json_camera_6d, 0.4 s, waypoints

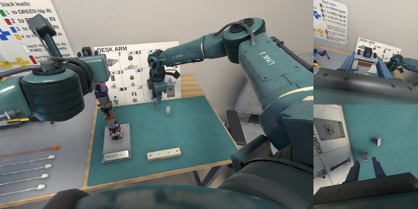R 4 -31 717, 1 69 72, 31 68 -66, 36. L -175 -115 378, -18 -49 86, 98 -16 12, 57. Base. Head -30 45. Camera 559, 0 -71 -71
{"right": {"position": [0.004, -0.031, 0.717], "rotation": [0.951, -0.227, 0.209, 0.309, 0.683, -0.662], "gripper": 0.036}, "left": {"position": [-0.175, -0.115, 0.378], "rotation": [-0.078, -0.860, -0.504, 0.980, -0.158, 0.118], "gripper": 0.057}, "base": [0.000, 0.000, 0.000], "head": [-0.523, 0.786]}

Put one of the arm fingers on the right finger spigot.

{"right": {"position": [0.003, -0.027, 0.723], "rotation": [0.972, -0.169, 0.163, 0.235, 0.702, -0.672], "gripper": 0.036}, "left": {"position": [-0.175, -0.115, 0.377], "rotation": [-0.077, -0.861, -0.503, 0.981, -0.157, 0.118], "gripper": 0.047}, "base": [0.000, 0.000, 0.000], "head": [-0.520, 0.786]}
